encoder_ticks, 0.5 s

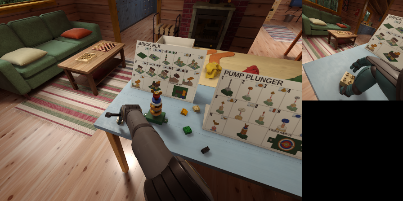R joints -92 34 -43 93 40 20 19, 352 496 807, -14 40 -91, 94 34 0, 52, tips 13 6 105, 20 72 106, 6 71 105. Torso joints 366. Base. Head 22 44. Camera 15 191 1342, 67 27 -69, 37 -93 0
1003,2440,1561,3109,2503,2272,2266,52,13,6,105,20,72,106,6,71,105,366,0,0,2048,2298,2548

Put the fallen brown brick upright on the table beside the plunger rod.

859,2321,1428,3125,2343,2403,2207,53,13,6,105,21,71,106,5,71,105,365,0,0,2048,2299,2548
